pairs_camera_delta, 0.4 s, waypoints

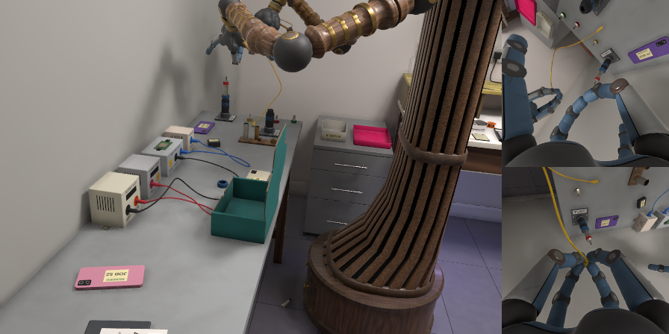R 9 -540 1985, -50 84 21, -72 -27 -64, 9, tips 0 -13 178, 15 1 179, 1 16 178, -14 -1 178. L -44 -445 1764, 10 35 93, -17 93 -34, 0, tips 0 8 162, 130 0 170, 0 -8 162, -129 0 170. Base. Camera 1465, 5 -91 -42

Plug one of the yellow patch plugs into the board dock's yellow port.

R: position x=+4 y=+11 z=+35 grip=-9 thumb thumb_x=+0 thumb_y=+19 thumb_z=-12 index index_x=-29 index_y=-1 index_z=-19 middle middle_x=+0 middle_y=-29 middle_z=-19 ring ring_x=+28 ring_y=+2 ring_z=-19 | L: position x=+16 y=+34 z=+44 rotation rx=-9.9 ry=-16.9 rz=-15.9 grip=+19 thumb thumb_x=+0 thumb_y=+11 thumb_z=+0 index index_x=+16 index_y=+0 index_z=-12 middle middle_x=+0 middle_y=-12 middle_z=+0 ring ring_x=-15 ring_y=+0 ring_z=-11 | base forward=+0 left=+0 turn_left=+0.0
